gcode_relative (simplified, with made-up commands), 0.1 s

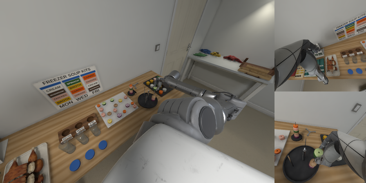R 286 -741 186, 22 19 -96, 66 -75 0, 20, tips 14 25 134, 17 75 135, 7 49 67, -11 47 60. L 473 118 636, 0 0 -100, -100 0 0, 104, tips 9 10 133, 25 -112 135, 6 -113 135, -11 -113 131. Base. Head -59 43. Camera 95 -73 765, 37 -63 -68, -86 -51 0

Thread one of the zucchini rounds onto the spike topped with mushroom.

T1 G91 G1 X-0.2 Y0.7 Z-1.2 A0.0 B0.0 C0.0 S5.5
